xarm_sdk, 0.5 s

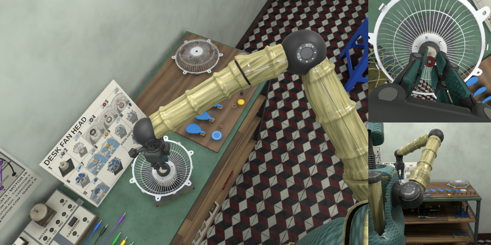R 706 85 176, 0 0 -100, 67 -74 1, 18. Base. Camera 247 274 1201, 43 -30 -85, -71 -70 -11
arm.set_servo_cartesian([705.8, 84.7, 176.1, 179.7, -0.1, 42.1])
arm.set_gripper_position(139)
base.move(0.0, 0.0, 0.0)

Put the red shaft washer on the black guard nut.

arm.set_servo_cartesian([705.4, 84.8, 163.8, 179.7, -0.1, 42.1])
arm.set_gripper_position(120)
